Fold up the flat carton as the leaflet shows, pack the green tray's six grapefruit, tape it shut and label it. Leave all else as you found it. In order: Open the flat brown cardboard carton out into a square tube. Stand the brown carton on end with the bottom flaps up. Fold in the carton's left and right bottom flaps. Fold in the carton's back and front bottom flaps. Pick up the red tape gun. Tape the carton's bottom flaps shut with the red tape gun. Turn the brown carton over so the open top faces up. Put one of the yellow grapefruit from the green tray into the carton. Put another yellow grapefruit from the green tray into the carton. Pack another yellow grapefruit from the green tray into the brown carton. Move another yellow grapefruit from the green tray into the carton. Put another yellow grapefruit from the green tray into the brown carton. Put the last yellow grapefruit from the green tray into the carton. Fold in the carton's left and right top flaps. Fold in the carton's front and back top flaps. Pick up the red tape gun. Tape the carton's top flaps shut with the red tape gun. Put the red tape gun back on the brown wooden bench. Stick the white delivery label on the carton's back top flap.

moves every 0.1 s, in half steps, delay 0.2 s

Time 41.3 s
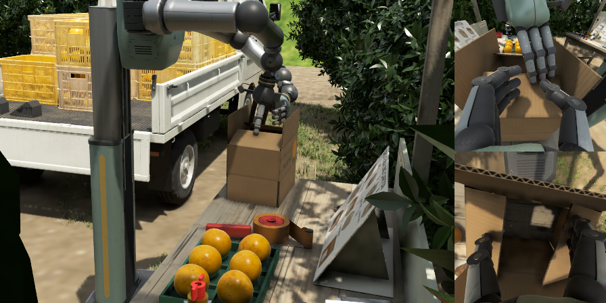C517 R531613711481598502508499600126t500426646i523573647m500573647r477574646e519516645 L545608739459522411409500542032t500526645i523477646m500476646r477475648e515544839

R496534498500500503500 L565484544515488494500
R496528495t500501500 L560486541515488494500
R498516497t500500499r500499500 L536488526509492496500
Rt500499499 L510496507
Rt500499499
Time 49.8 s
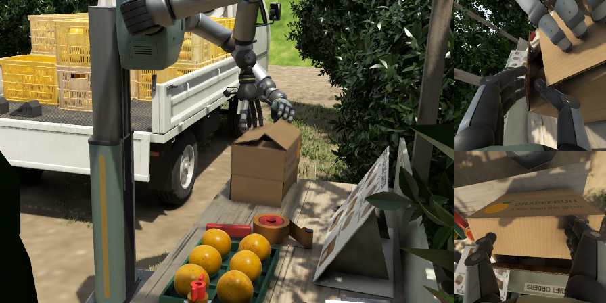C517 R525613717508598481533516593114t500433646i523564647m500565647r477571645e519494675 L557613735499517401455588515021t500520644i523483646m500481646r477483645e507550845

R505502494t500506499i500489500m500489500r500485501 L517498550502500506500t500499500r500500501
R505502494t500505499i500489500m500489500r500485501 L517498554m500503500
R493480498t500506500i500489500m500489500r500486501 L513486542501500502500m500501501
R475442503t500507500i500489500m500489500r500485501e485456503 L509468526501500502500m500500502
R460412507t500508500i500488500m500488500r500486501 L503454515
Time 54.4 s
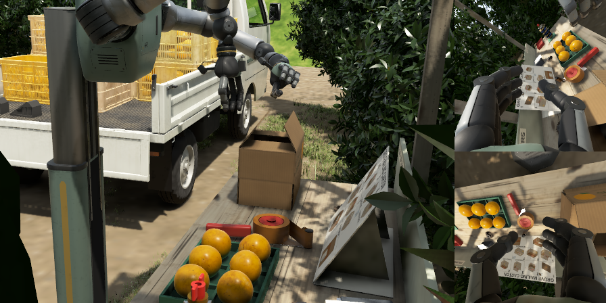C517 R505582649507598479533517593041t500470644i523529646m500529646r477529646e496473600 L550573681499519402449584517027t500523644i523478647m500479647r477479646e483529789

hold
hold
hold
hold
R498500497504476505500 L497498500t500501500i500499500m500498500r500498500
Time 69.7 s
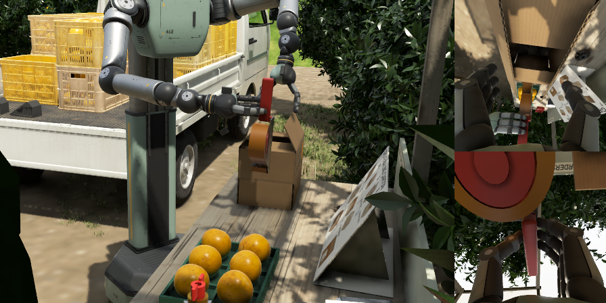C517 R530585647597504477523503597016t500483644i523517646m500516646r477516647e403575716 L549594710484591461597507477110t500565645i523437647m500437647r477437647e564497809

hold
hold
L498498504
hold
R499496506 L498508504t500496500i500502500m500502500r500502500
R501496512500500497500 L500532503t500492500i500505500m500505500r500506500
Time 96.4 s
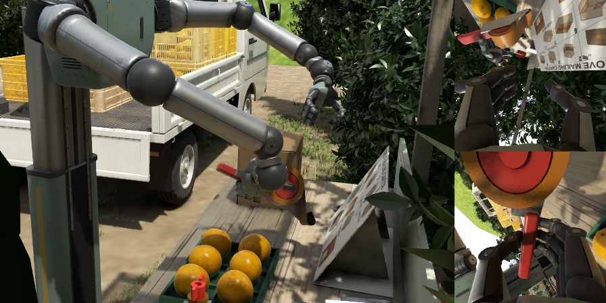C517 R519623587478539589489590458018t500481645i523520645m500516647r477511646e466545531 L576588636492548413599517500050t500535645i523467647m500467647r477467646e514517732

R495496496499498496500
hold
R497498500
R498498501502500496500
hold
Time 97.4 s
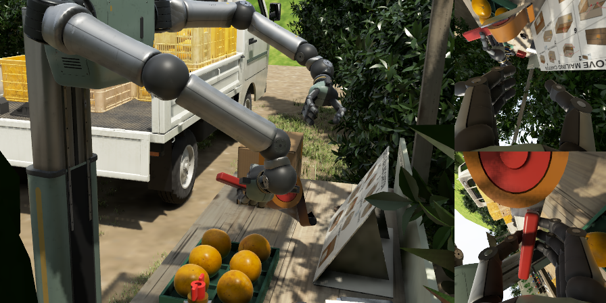C517 R519625586476541588494590456018t500481645i523520645m500516647r477512646e468544533 L576588636492548413599517500050t500535645i523467647m500467647r477467646e514517732

hold
R492532513495506489500e483514480
R486566525485510483500e471522464
R483572525484512482500
R490558520487510485500
R493542518485506486500
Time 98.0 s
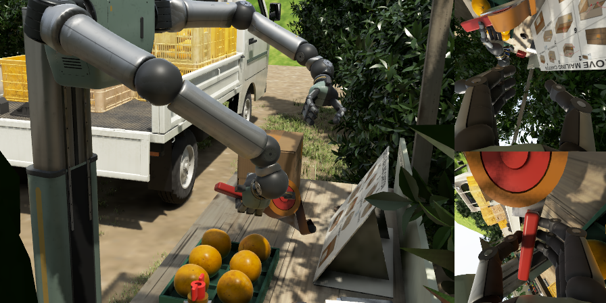C517 R517636591484551585498586449018t500481645i523520646m500516647r477512646e463548528 L576588636491548413599517500050t500535645i523467647m500467647r477467646e514518732

R491528519479502488500
R487520527468502486500
R483520535456502480500 L494498499
R483522537450500479500
R483528535450500479500
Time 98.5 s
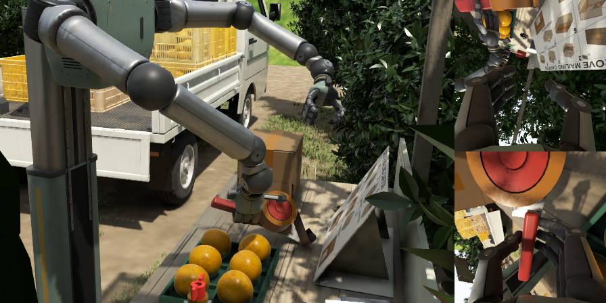C517 R515646597493573568506568427018t500481645i523519645m500516647r477512646e461547525 L576588636491548413599517500050t500535645i523467647m500467647r477467646e514518732

R486534532449500478500
R489540525450502479500
R491538519454502481500
R492534513458500483500
R493530510465500486500
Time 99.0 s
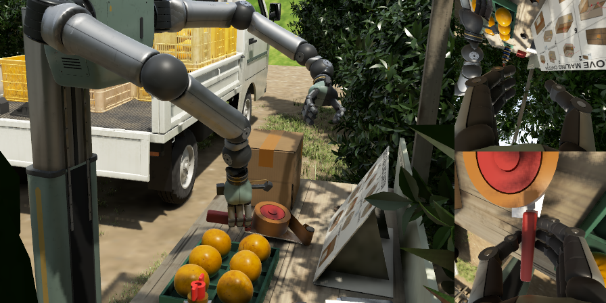C517 R513657605507596527513526404018t500480645i523517645m500516647r477513647e469545536 L576588637491548413599517500050t500535645i523467647m500467647r477467646e514518732

R495526506473500487500 L496496498
R497514502485500493500t500523490r500493498
hold
hold
hold
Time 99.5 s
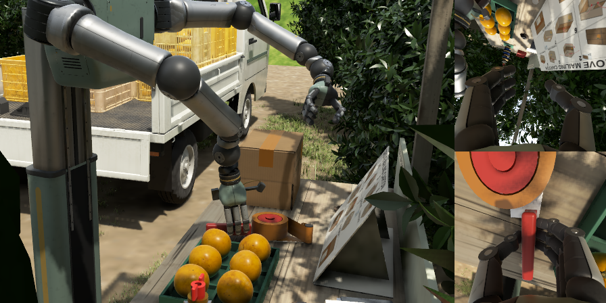C517 R512663606515599507515504401017t500481645i523516644m500516647r477513647e473547548 L576588636491548413599517500050t500535645i523467647m500467647r477467646e514517732

hold
hold
R497498500498500501500t500512496i500488496m500498500r500496499
Rt500501500i500499500m500499500r500500501
Rt500499500i500501500m500501500r500501500
hold
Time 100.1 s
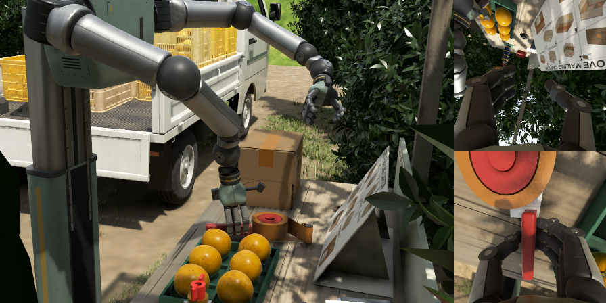C517 R512663606514599506515504401018t500480645i523517645m500516647r477514647e473547549 L576588636492548413599517500050t500535645i523467647m500467647r477467646e514518732

Rt500499499i500500499m500501499r500501499
R499492498m500501499r500501499
R499468498t500495500i500504500m500505500r500505500
R496442498t500491500i500510501m500509500r500511500
R496430498t500490500i500515501m500511500r500514500
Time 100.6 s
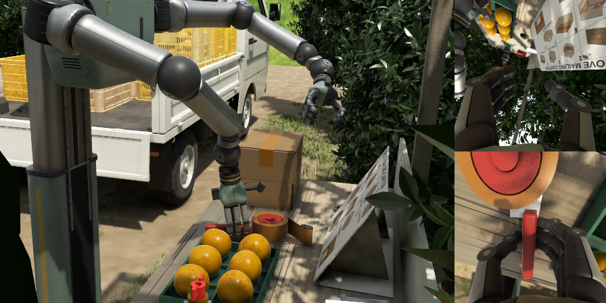C517 R512662606514599506515504401022t500478645i523520645m500518647r477515647e474545548 L576588636492548413599517500050t500535645i523467647m500467647r477467646e514518732

R490432500t500493500i500510501
R455448510i500504501m500505500
R418468520
R401476523i500498501
R399476524i500498500
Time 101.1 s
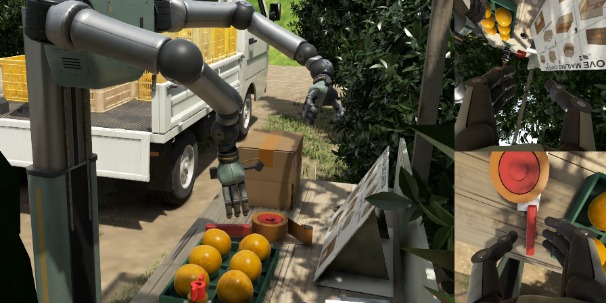C517 R506646608514599506515504401043t500468645i523532646m500529647r477530647e474537542 L576588636491548413599517500050t500535645i523467647m500467647r477467646e514518732

R397478526i500498500
R400478526
R398478527
R406478524
R441486514
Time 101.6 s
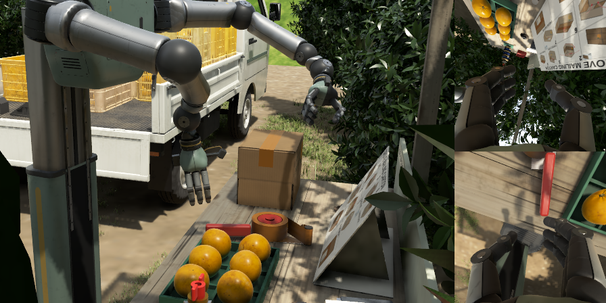C517 R479640615515599506515504401044t500468645i523530647m500530647r477530647e475538545 L576588636492548413599517500050t500535645i523467647m500467647r477467646e514518732

L496498498
hold
hold
hold
hold
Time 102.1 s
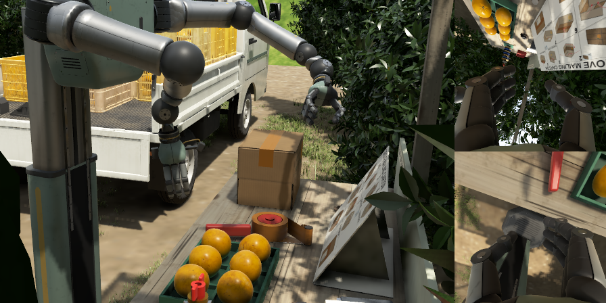C517 R469638618515599506515504401044t500468645i523530647m500530647r477530647e476539548 L575588636491548413599517500050t500535645i523467647m500467647r477467646e514518732

hold
R498500501 L498498501
hold
hold
hold
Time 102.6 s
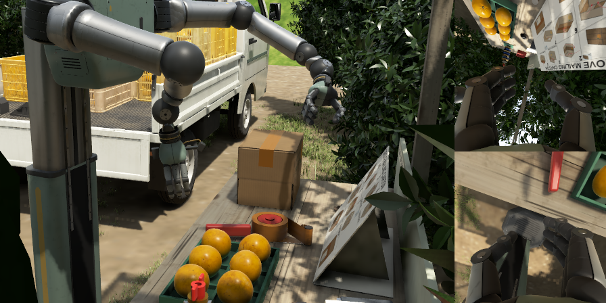C517 R469638618514599506515504401044t500468645i523530647m500530647r477530647e476539548 L576588637492548413599517500050t500535645i523467647m500467647r477467646e514518732

B500502500
B499507501
B499514502
B499522503
B498530504
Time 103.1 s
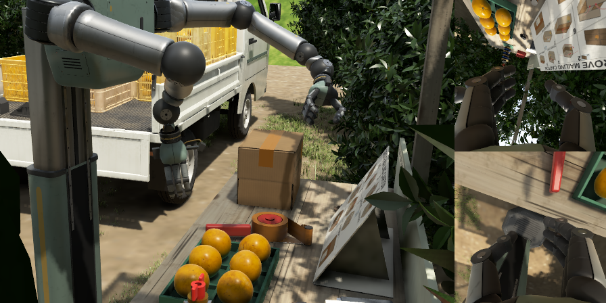C517 R470638620515599506515504401044t500468645i523530647m500530647r477530647e477539551 L576588639492548413599517500050t500535645i523467647m500467647r477467646e514518735

B497536504
B497542505
L496496501 B496547506
B496551506
B496554507
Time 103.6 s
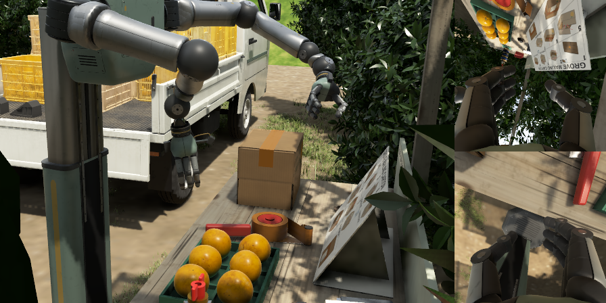C517 R477638642514599506517504402044t500468645i523530647m500530647r477530647e485539573 L583588663493548413599517502050t500535645i523467647m500467647r477467646e519518757

B496558508
B495559507
B495560507
B495561508
B496560508
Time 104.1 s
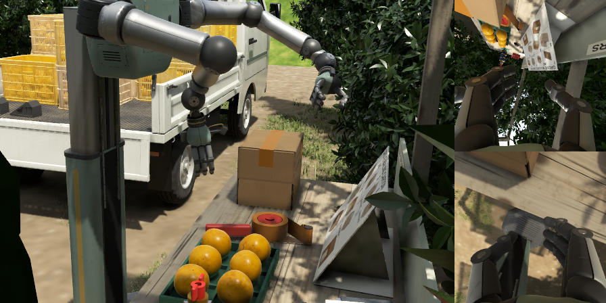C517 R487638675514599506520504402044t500468645i523530647m500530647r477530647e497539606 L593588699496548412598517505050t500535645i523467647m500467647r477467646e526518791

B496558507
R498498497 B496556507
B496551506
B496547506
B497541505
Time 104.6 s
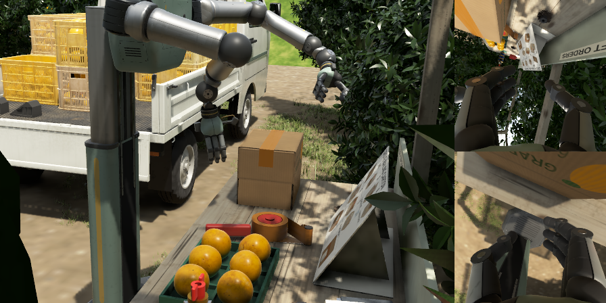C517 R496638708514599507523503403044t500468645i523530647m500530647r477530647e508539638 L601588734498548412598517507050t500535645i523467647m500467647r477467646e532518824

B497536505
B498530504
B498523503
B499515502
B499508501
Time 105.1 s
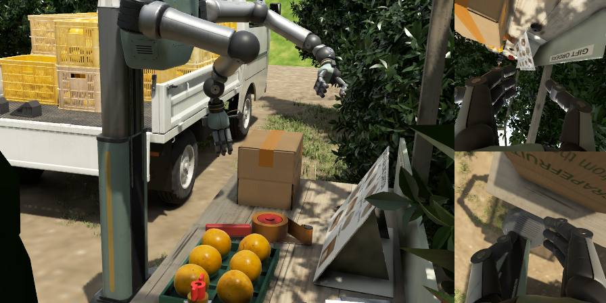C517 R501638727514599507524503403044t500468645i523530647m500530647r477530647e514539657 L605588755500548412598517509050t500535645i523467647m500467647r477467646e535518844

hold
hold
hold
hold
hold
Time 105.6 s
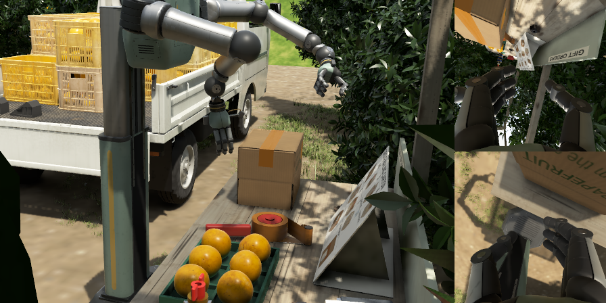C517 R501638728514599507524504403044t500468645i523530647m500530647r477530647e514539659 L605587756500548412598517509050t500535645i523467647m500467647r477467646e535518846

R476492488496524508500t500499500i500501500m500502500r500501500 L496500501506496508500
R453486473493550515500t500497500i500503500m500503500r500503500e509478516 L490500497513490518500
R450484462493560518500e513454518 L486500495518488521500
R457484455492560516500e509454506 L483504497518488521500
R462486451492558516500 L479508498515488521500
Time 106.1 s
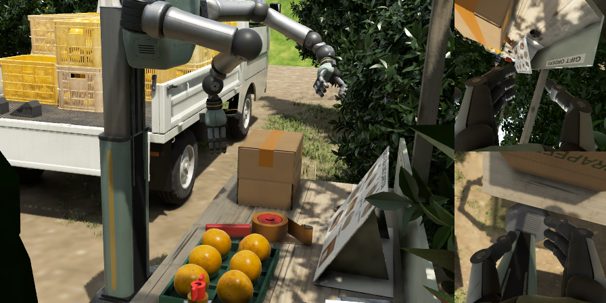C517 R494636724506600501495501400048t500466645i523532647m500532647r477532647e516534662 L604588757500555416595526517050t500535645i523467647m500467647r477467646e535515846

R468488446492560516500 L477514499515488521500
R478490442491560514500e492482451 L474516502515490521500
R481492437491560514500e490468453 L471518501517490520500
R487494435491560514500e483476436 L467520502518488521500
R490494433491558514500e472490421 L466522500515488521500
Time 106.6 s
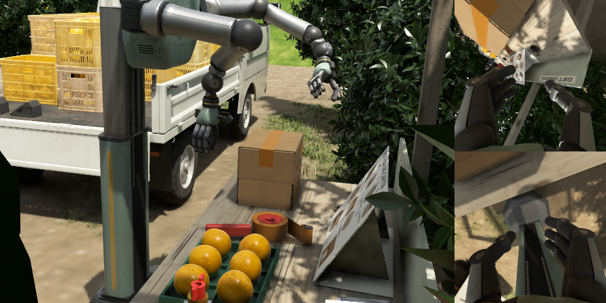C517 R486633709490599494442489419049t500465645i523533647m500532647r477533647e514528652 L598593758496567425586541532050t500535645i523467647m500467647r477467646e535512845

R495496429491558514500e464494417 L463526500515490521500
R501498430489558513500e462490421 L461528501515490521500
R507498428489560513500 L458530501517488523500
R511498427489558513500 L458532501515488521500
R515500425489558513500 L457534502517488520500
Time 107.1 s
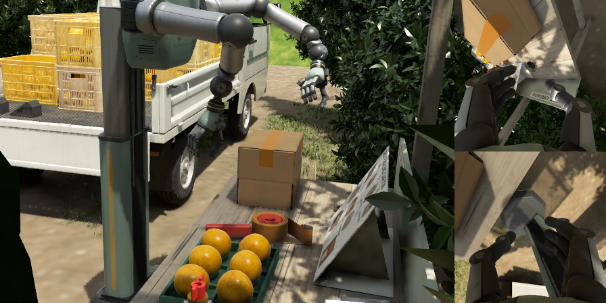C517 R485632690474596495411474464049t500465645i523533647m500532647r477533647e504525630 L589601759489576435572551548050t500535645i523467647m500467647r477467646e536512844

R517502428489556513500 L457534502517490520500
R520504429489558513500 L457536499515490521500
R525504430489558513500 L457538499515488521500
R530504433489558513500 L460538500515488521500
R533506436488558514500e473498477 L459538498515488521500e518506474
